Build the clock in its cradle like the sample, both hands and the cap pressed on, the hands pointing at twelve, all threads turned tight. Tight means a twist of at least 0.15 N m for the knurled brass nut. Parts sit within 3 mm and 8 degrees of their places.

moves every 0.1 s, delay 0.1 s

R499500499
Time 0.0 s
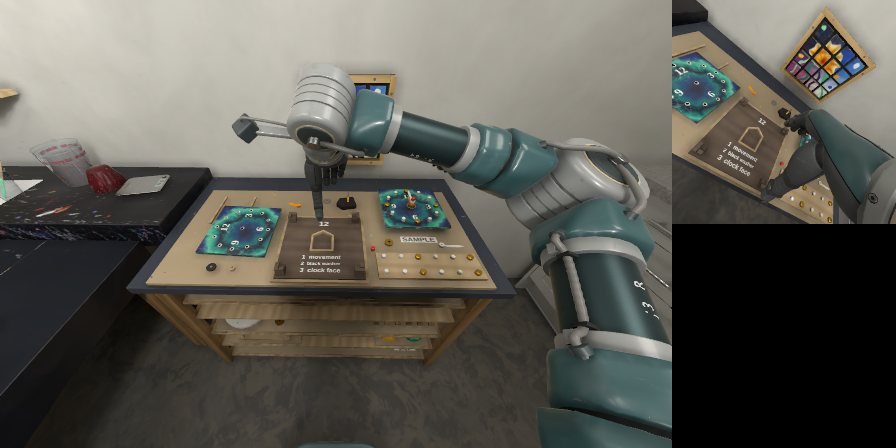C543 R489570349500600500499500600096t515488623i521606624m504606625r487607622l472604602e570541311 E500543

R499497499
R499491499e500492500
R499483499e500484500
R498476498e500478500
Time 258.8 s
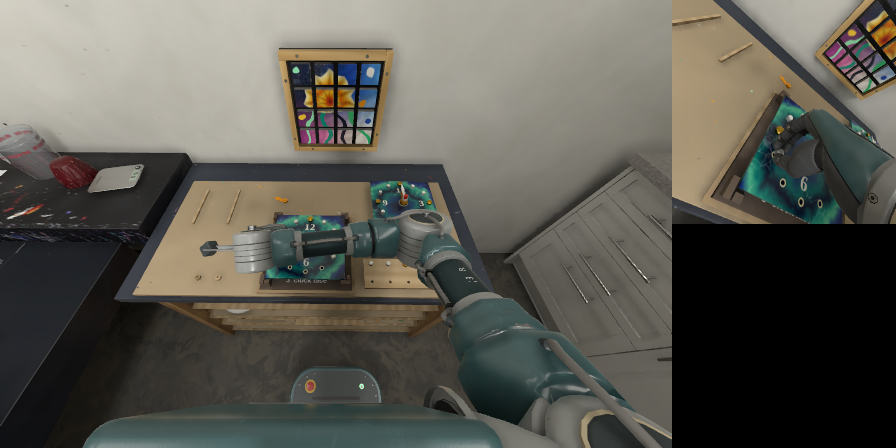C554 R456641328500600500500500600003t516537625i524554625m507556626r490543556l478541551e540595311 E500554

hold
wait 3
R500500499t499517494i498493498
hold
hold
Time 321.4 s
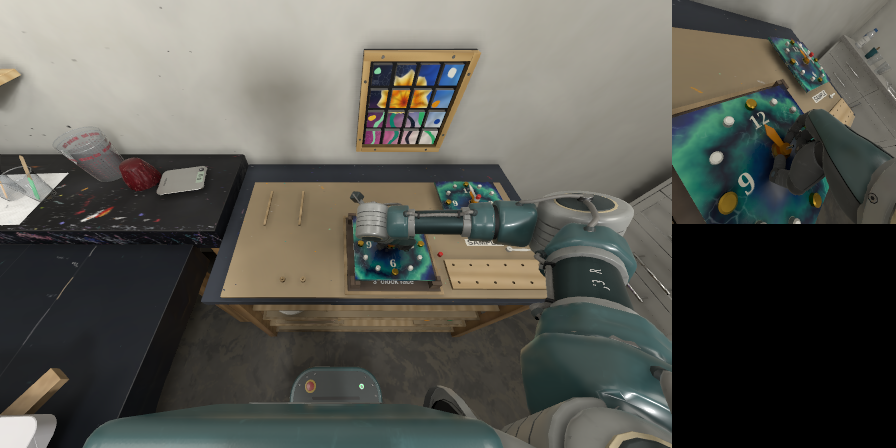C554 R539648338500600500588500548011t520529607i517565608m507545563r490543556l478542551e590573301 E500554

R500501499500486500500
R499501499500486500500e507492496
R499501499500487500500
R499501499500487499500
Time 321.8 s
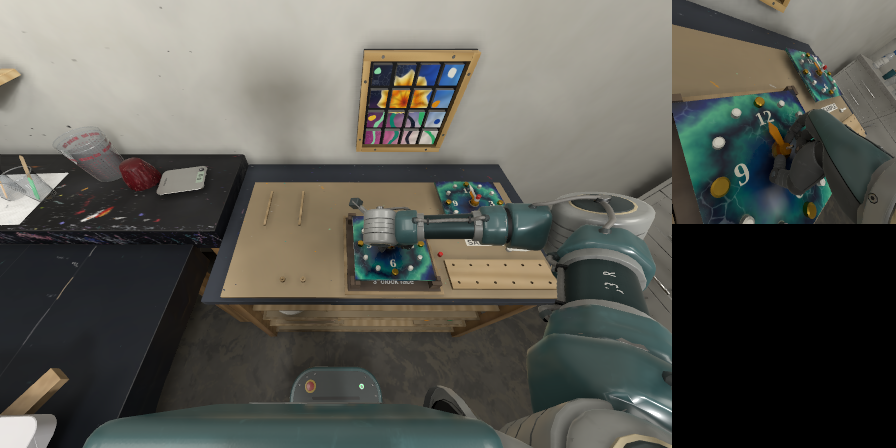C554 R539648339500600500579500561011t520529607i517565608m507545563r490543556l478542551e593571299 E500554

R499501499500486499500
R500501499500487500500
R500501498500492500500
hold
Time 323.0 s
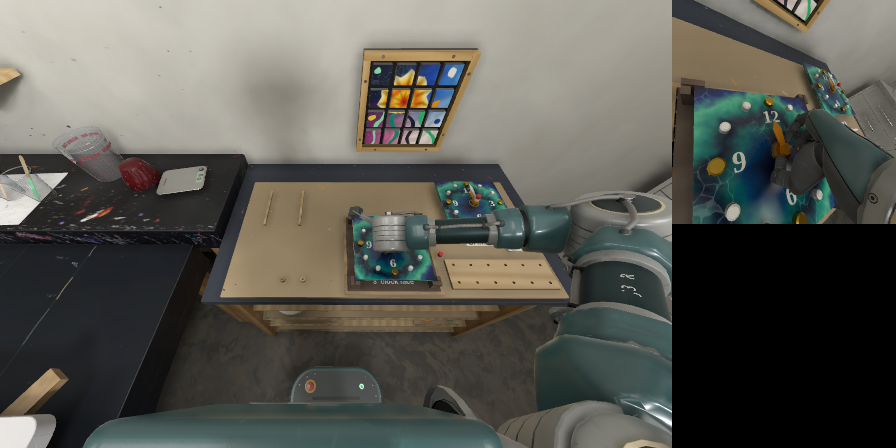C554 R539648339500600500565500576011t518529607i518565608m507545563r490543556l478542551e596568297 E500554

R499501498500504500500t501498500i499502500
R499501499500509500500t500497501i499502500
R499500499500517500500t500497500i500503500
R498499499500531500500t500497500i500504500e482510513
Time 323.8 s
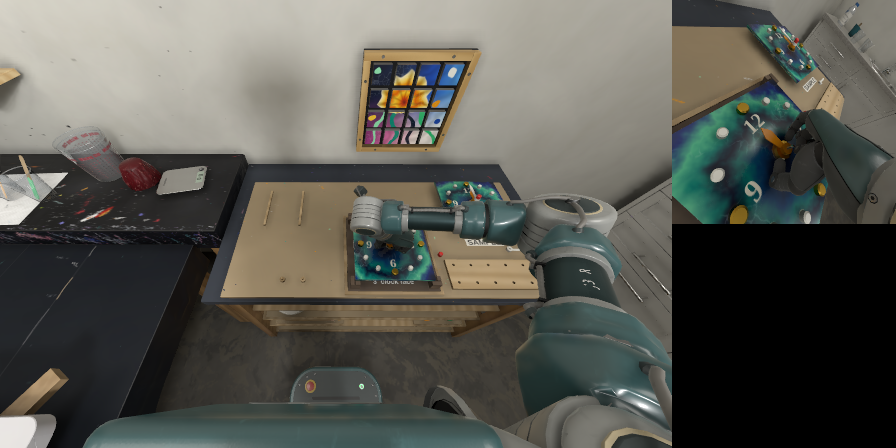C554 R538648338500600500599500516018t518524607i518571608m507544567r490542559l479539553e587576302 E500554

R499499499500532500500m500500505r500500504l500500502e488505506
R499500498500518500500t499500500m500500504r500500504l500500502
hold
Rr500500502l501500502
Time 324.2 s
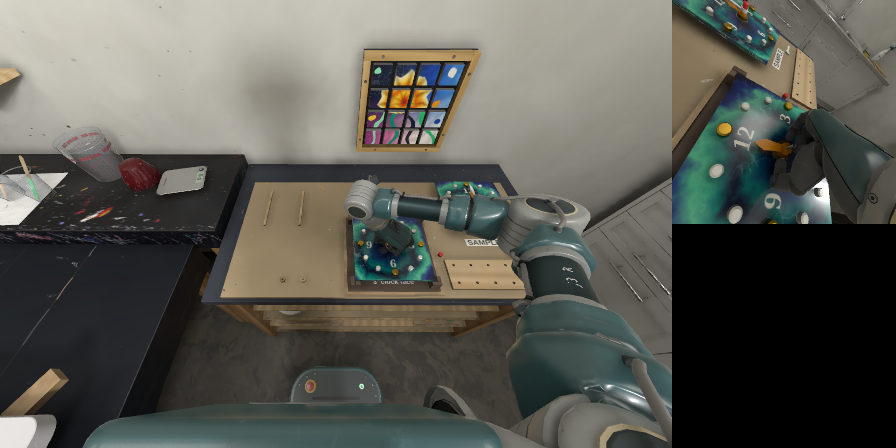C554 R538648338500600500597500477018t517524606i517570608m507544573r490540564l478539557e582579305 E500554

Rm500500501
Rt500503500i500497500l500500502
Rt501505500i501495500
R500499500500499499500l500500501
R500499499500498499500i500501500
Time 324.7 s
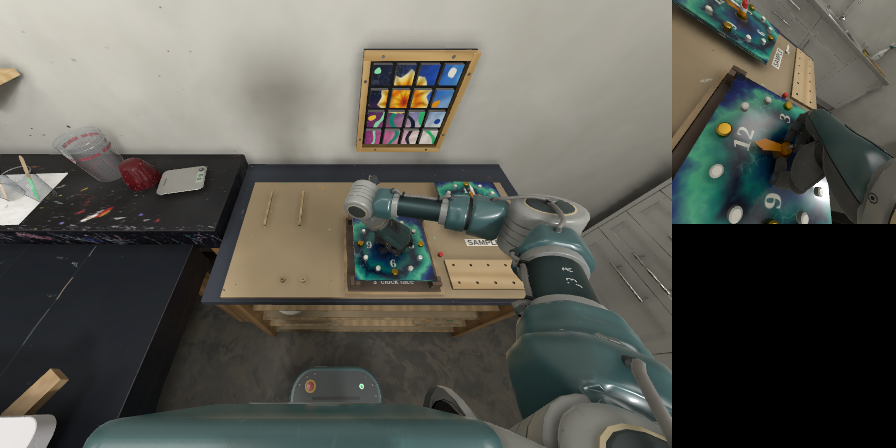C554 R538648338500600500598500478013t517527607i517567608m507544574r490541566l478539559e581579305 E500554

R499499499500497500500t500500499i500498499
R499500499500494500500t500505497i501492496m500500497r500500498l500501498
R500500499500490500500t500510495i502487494r500500497l501500497
R499499499500481500500t501512495i502487494m500500497l501500497
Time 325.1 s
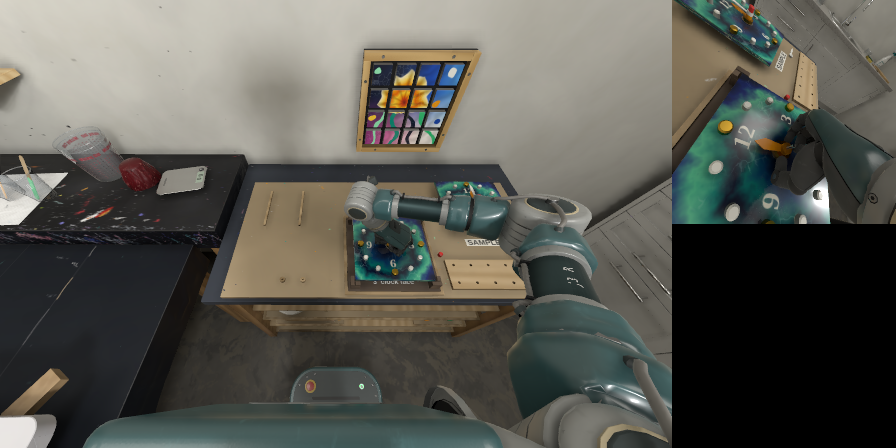C554 R538648338500600500599500484012t518528606i518566607m507544573r490541565l479539558e582579305 E500554

R499499499501473500500t501513495i503486494m500500497r500500497l501501497e509488498
R500499500501469500500t500513495m500500497r500500497l501500498
R500500500500468500500m500500497l500500498
R499500500500468500500m500500497r500500497l500500498
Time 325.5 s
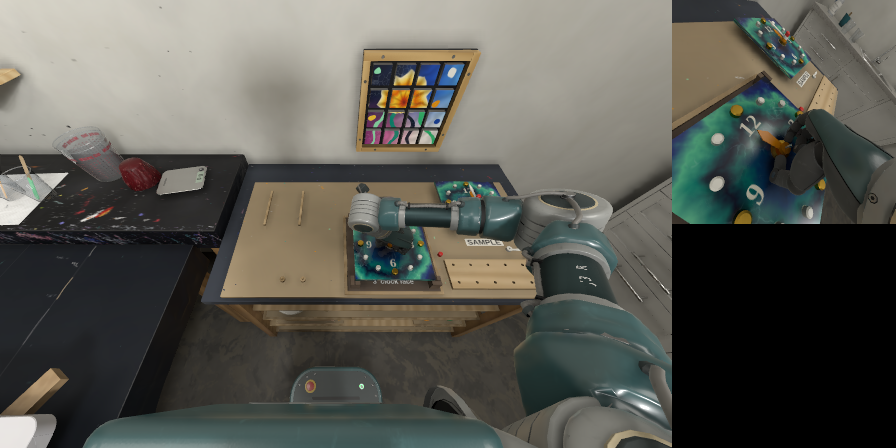C554 R539648338500600500598500521011t519528606i518565608m507544569r491541561l479540555e585575304 E500554

R499500500500468500500e516488491
R499500500500468500500m500500497r499501497l500501498
R499500500500469500500
R499500500501474500500m500500497e517489488
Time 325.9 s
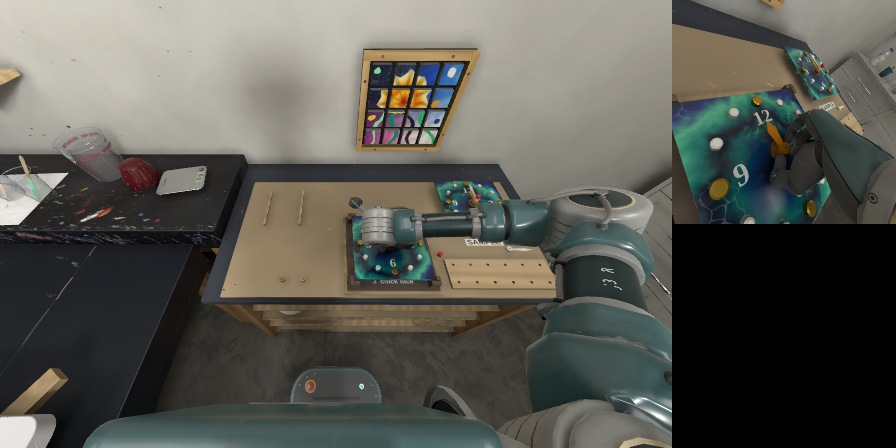C554 R539648338500600500575500566011t519529606i518565608m507544565r490541557l479541552e593569299 E500554

R498500500501480500500m500501498r500501499l500501499
R498500500500489500500
hold
Rr500501499
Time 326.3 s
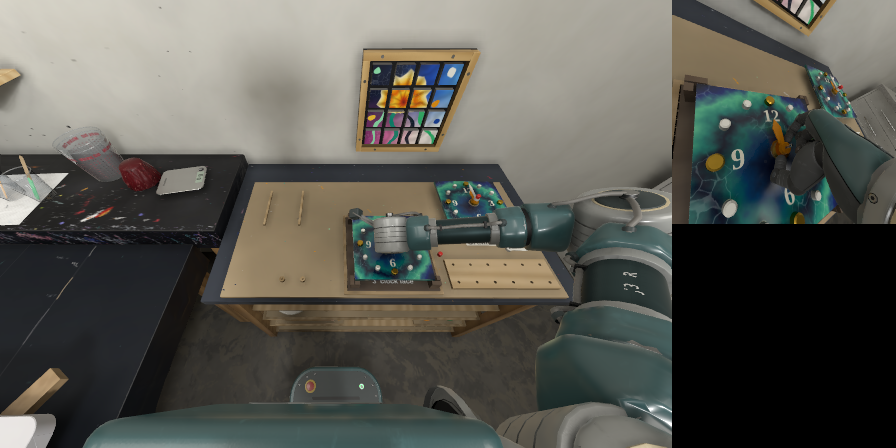C554 R539648339500600500561500579011t519529606i519565608m507545563r490542557l478541551e596567297 E500554

hold
hold
R499499499500500500500
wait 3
R499499499500500500500
hold
hold
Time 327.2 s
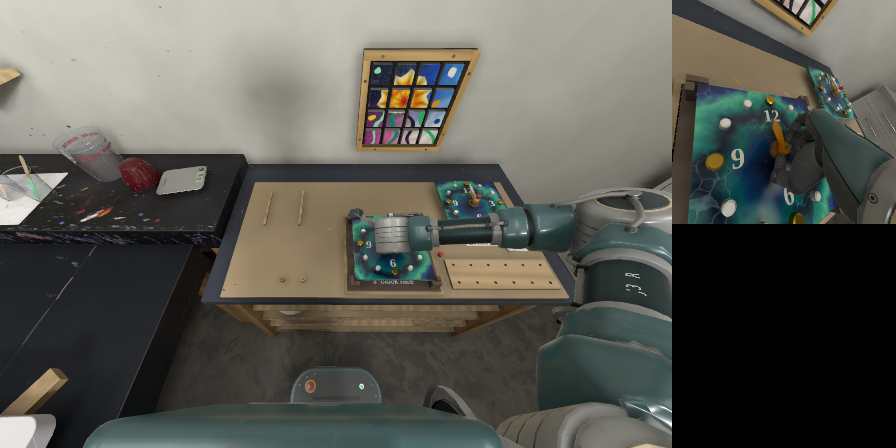C554 R539648338500600500561500579011t519529606i519565608m507545563r490543556l478542551e597566296 E500554

hold
R498500499500502500500t499509496i501489495
R498500499500503500500t500503499i500497499
R498500499500504500500t500499500i500501500
R499500499500505500500t501498500
R499498499500510500500t500497500i500502500
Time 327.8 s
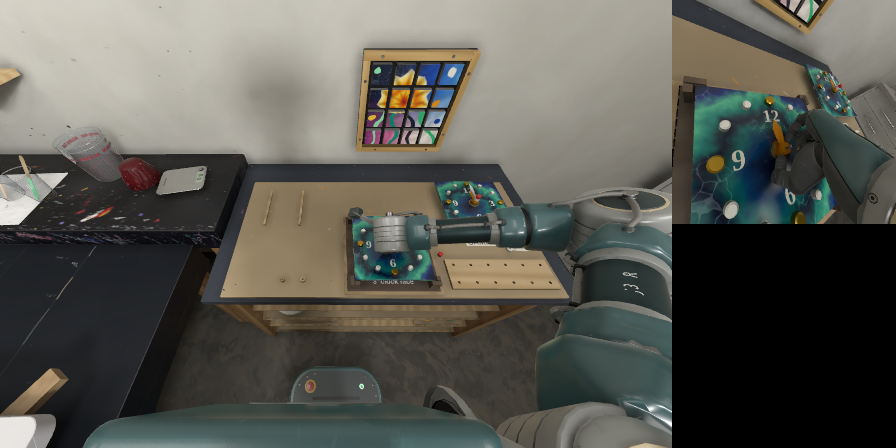C554 R539648338500600500564500577012t518528606i518567608m507545563r490543556l478542551e596567297 E500554

R499496499500515500500t500497501i500502500
R498496499500520500500t500498500i500502500
R498496500500522500500t500499500m500499505r500498503l500499503
R499496499500522499500t499500500i499501500m500498507r500498506e488505509
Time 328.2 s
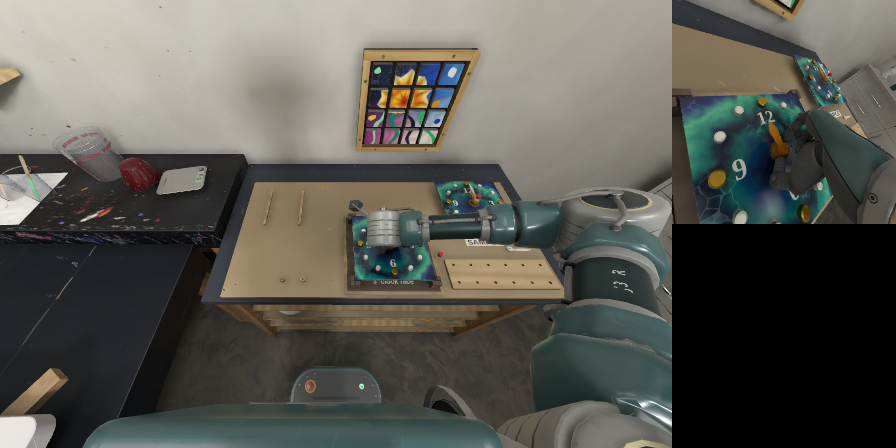C554 R539647338500600500577500563016t518525607i518569608m507545563r490543556l478542551e593569299 E500554

R499497499500520499500t499500500m500498507r500498506l501497504e489504508
R499498499500514500500m500500506r500500502l501499504
R499499499500508500500r500500502l500499504
Rm500501503r500500502
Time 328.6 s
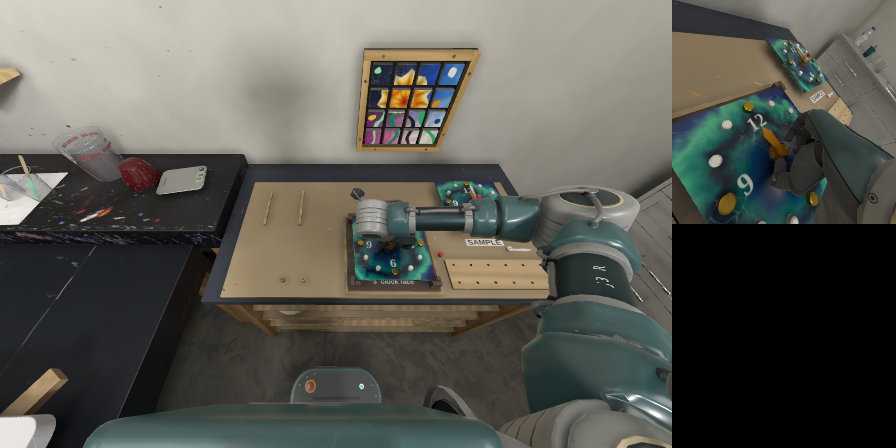C554 R539646338500600500592500540016t517525607i517569608m507543571r490540562l479539556e589571302 E500554

Rl500500502
R499500499r500500502
Rr500500502
hold
hold
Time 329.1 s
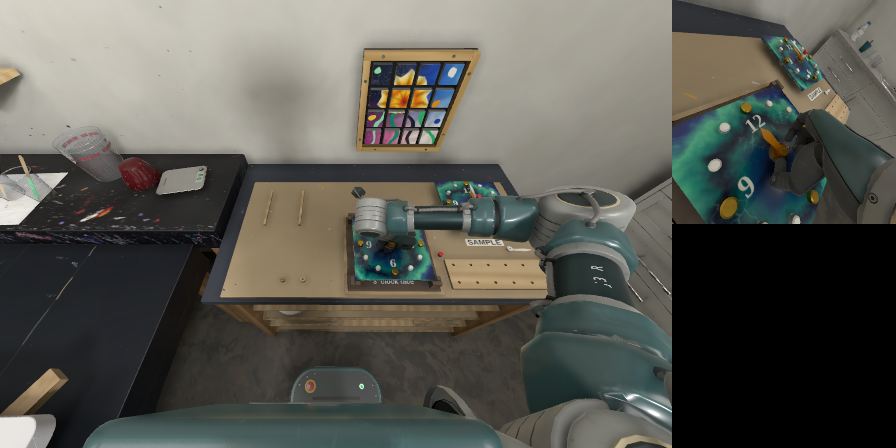C554 R539646338500600500593500538016t517525607i517569608m507544574r490540565l478539559e589571302 E500554

Rt500505500i500494500
R498500499500501500500
Ri500494500
Ri501494500
Rt500501500i501494500
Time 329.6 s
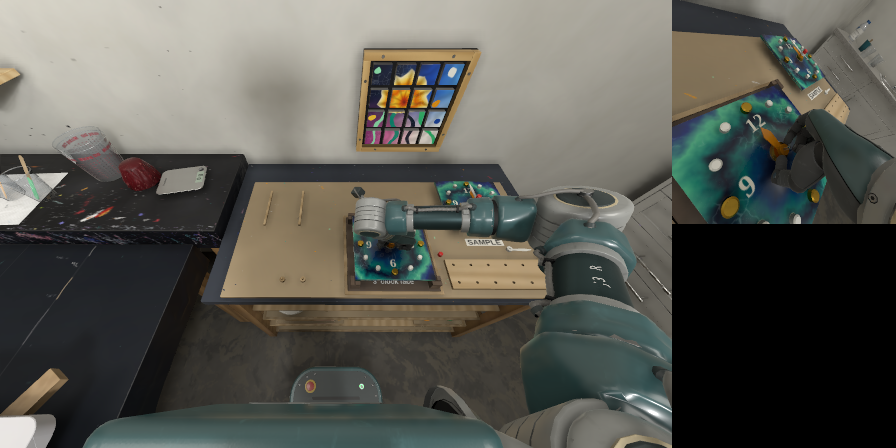C554 R538646338500600500593500537009t517529607i518564608m507544574r490540566l478539559e588572302 E500554

Rt500502500i500497499
R499499499500501500500t500503500i500500499
Rt500504500
R498499499500504500500t500502499i500499499
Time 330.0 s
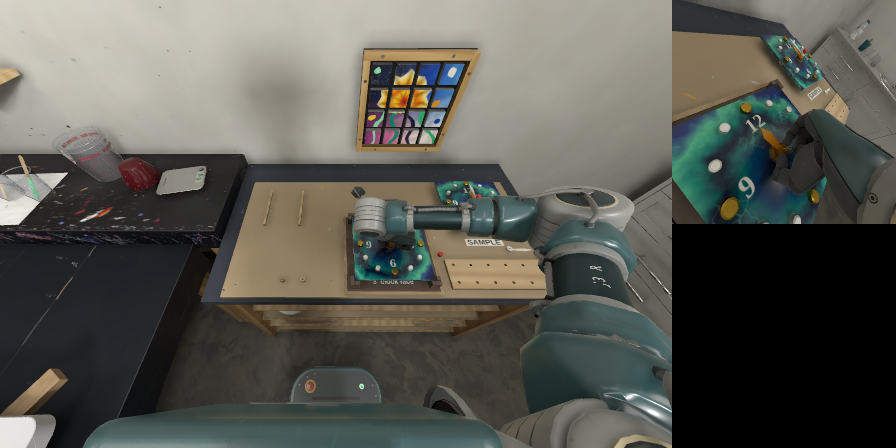C554 R538646338500600500593500536005t517532607i518561608m507544574r490540566l478539559e588572302 E500554

R499499499500506500500t501503498i501493497m500500499r500500499
R499500499500508499500t501508495i502488494m500500497r500500497l501500497
R499500499500509499500t502512494i503485492
R498499499500510500500t502512494m500500497r500500497
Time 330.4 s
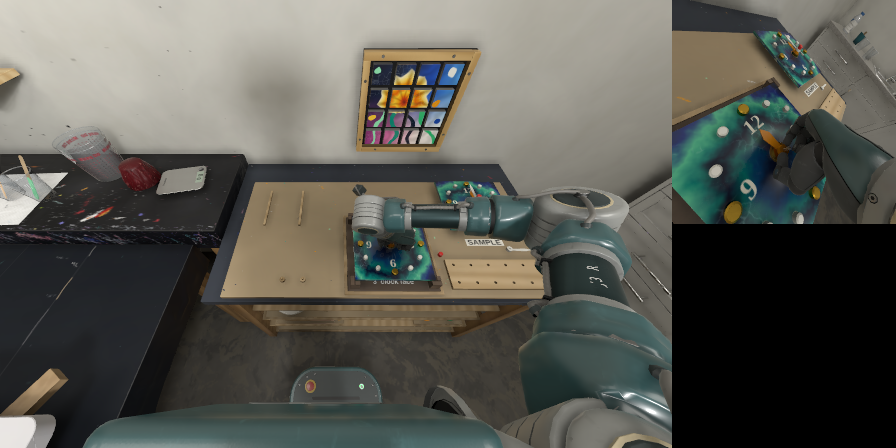C554 R538646338500600500596500528003t517533606i518560608m507544572r490540564l479539557e586573303 E500554

R498499499500510500500t502513494i503485492m500500497r500500497l501501498
R498500499500508500500t503513493m500500497l501501498
R499500499500506500500m500500497r500500497l500500498
Rm500500497l500500498
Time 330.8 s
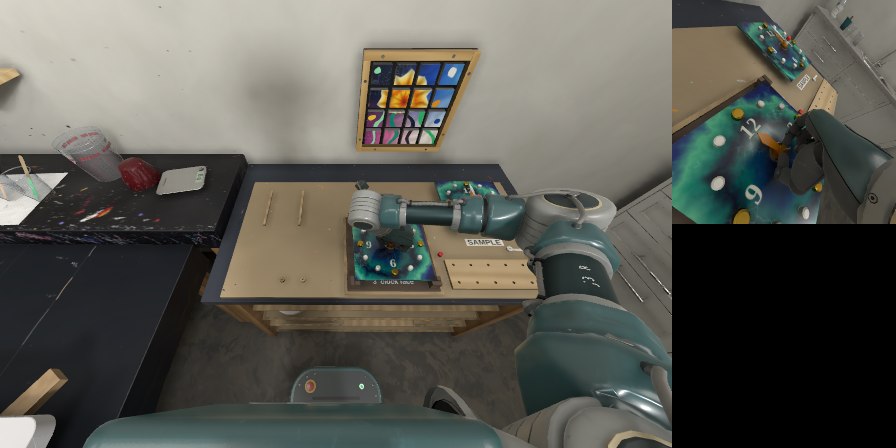C554 R538646338500600500599500517003t516534606i519560609m507544569r490540561l479540555e585574304 E500554

Rm500500497r500501497l500500498
hold
Rm500500497l500501498
hold
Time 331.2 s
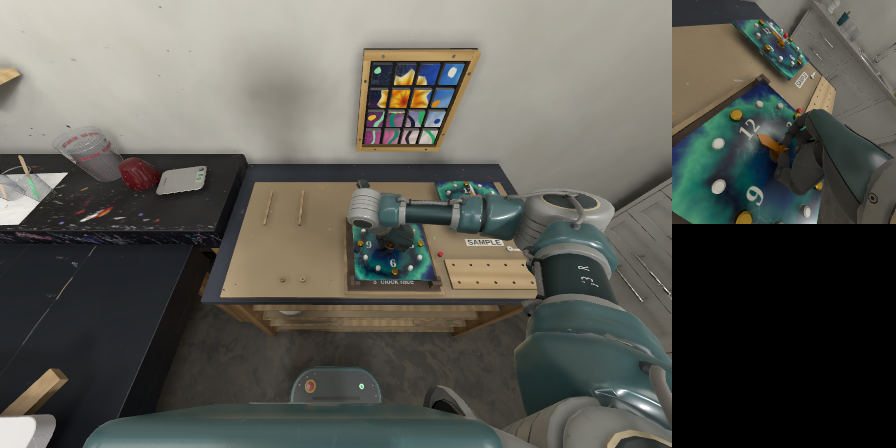C554 R538646338500600500599500514003t516533606i519560609m507544564r490541557l479540552e585575304 E500554

Rt504513493m500501498r499501499
hold
hold
Rr500502499l500501500
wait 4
R498500499500498500500
R498500499500494500500e502495500
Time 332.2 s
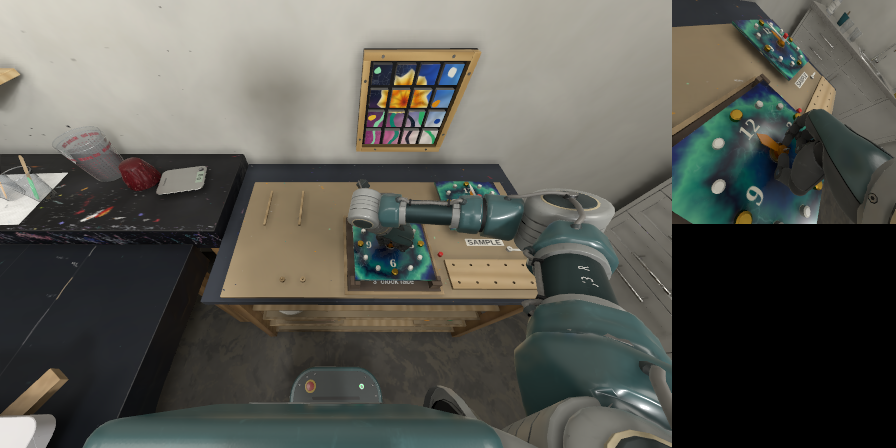C554 R538646338500600500599500515004t516533606i519560609m507545563r490543556l478542551e585574304 E500554

R499500499500490500500
R499500499500487500500
R499500499501486500500
R498500499501485500500
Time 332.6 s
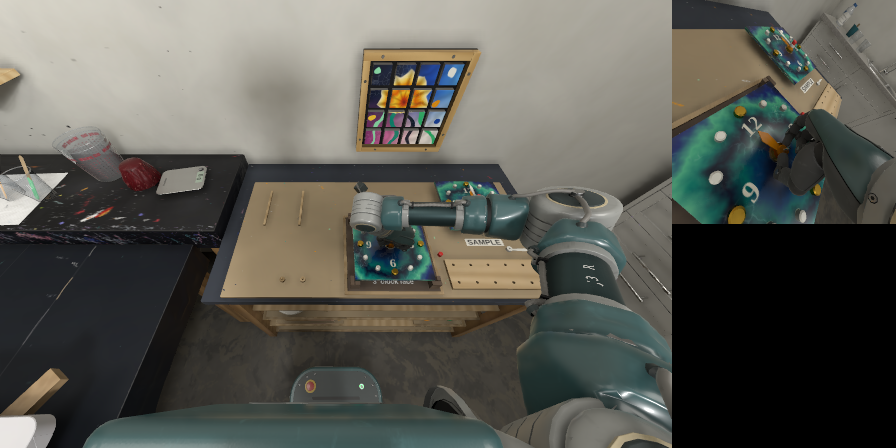C554 R538646338500600500596500529004t517533606i519560609m507545563r490543556l478542551e588572303 E500554

R498500499500485500500
R498500500500485500500
R498500500500486500500
R498500500500487500500e507493496
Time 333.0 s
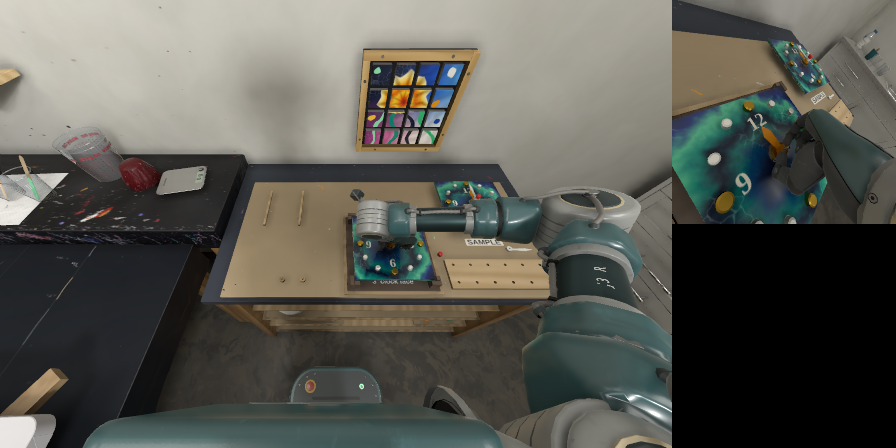C554 R538646338500600500588500548004t520534606i518560609m507545563r490543556l478542551e590571301 E500554

R498500500500489500500
R498500500500490500500
R498500500500491500500
R498500500501492500500
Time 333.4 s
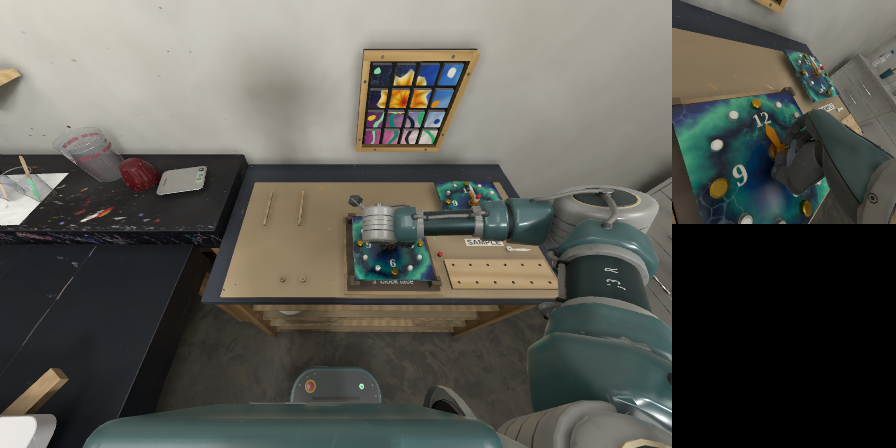C554 R538646339500600500580500560003t520534606i518560609m507545563r490543556l478542551e592569300 E500554

R498500500501494500500
R498500500500496500500
hold
hold
